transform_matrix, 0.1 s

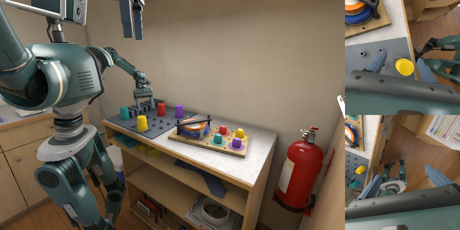R 360 -209 1374, 0 0 -100, 0 -100 0, 110. L 283 286 998, 22 -46 -86, -87 -49 4, 76. Base. Camera 467 -693 1341, -2 93 -37, 100 2 -2
right matrix: 1.000 0.000 0.000 0.360 0.000 -1.000 0.001 -0.209 0.000 -0.001 -1.000 1.374; gripper: 0.110
left matrix: 0.439 -0.870 0.225 0.283 -0.737 -0.492 -0.464 0.286 0.514 0.038 -0.857 0.998; gripper: 0.076
base: 0.000 0.000 0.000

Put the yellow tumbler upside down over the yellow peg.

left matrix: 0.313 -0.928 0.203 0.260 -0.767 -0.373 -0.521 0.291 0.559 0.008 -0.829 0.993
